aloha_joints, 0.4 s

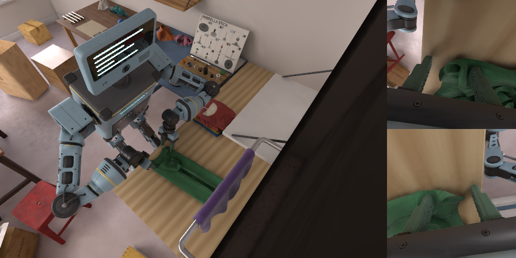R joints 90 50 -88 141 -118 72 -1, 300 -112 797, 0 33 -94, -100 -2 -1, 60. L joints 87 32 -86 135 -122 80 12, 301 27 798, 2 -34 -94, 100 3 0, 60. Torso joints 381. Base. Camera 853 -344 1854, -39 43 -81, 78 63 -4
[1.525, 0.558, -1.501, 2.357, -2.138, 1.393, 0.206, 0.54, 1.572, 0.877, -1.541, 2.468, -2.057, 1.259, -0.011, 0.54, 0.381, 0.000, 0.000, 0.000]

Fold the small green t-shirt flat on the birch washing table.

[1.524, 0.559, -1.501, 2.348, -2.133, 1.388, 0.198, 0.49, 1.573, 0.872, -1.541, 2.454, -2.044, 1.253, -0.025, 0.49, 0.381, 0.000, 0.000, 0.000]
